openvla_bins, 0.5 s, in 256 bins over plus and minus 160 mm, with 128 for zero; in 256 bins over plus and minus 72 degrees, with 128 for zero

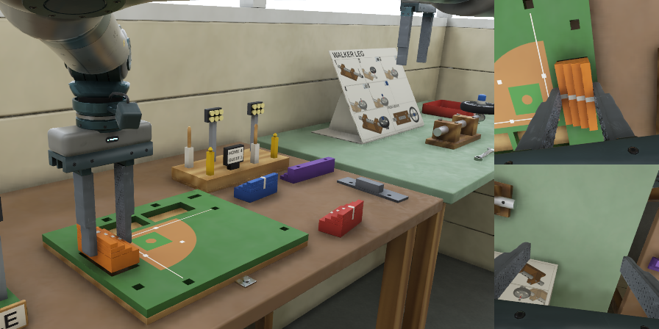R 434 -277 1297, -4 96 29, -63 21 -75, 128. L -197 107 697, -4 96 29, -69 19 -70, 43. Base. Camera 367, 4 -95 -29

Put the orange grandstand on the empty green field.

128 128 128 128 128 128 255 128 138 131 128 128 128 67 128 128 128
